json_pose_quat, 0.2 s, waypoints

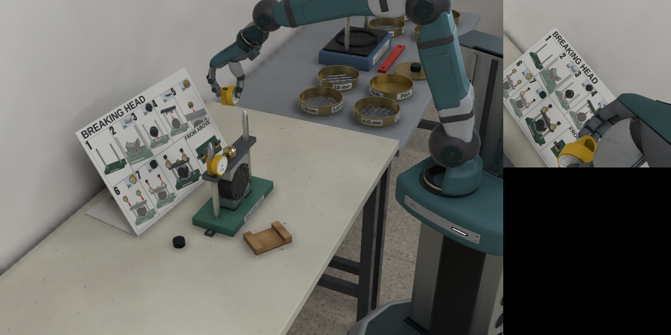R 346 -484 291, 0 0 -100, 49 -87 0, 35, tips 15 20 124, 21 69 125, 4 71 125. Base. Camera 1176 682 1013, -51 -66 -56, -77 63 -5
{"arm": {"position": [0.346, -0.484, 0.291], "rotation": [0.003, 0.968, 0.251, 0.000], "gripper": 0.035, "thumb": [0.015, 0.020, 0.124], "index": [0.021, 0.069, 0.125], "middle": [0.004, 0.071, 0.125]}, "base": [0.000, 0.000, 0.000]}

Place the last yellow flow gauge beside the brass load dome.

{"arm": {"position": [0.333, -0.451, 0.310], "rotation": [0.002, 0.967, 0.256, 0.000], "gripper": 0.020, "thumb": [0.015, 0.036, 0.121], "index": [0.021, 0.059, 0.122], "middle": [0.004, 0.066, 0.123]}}
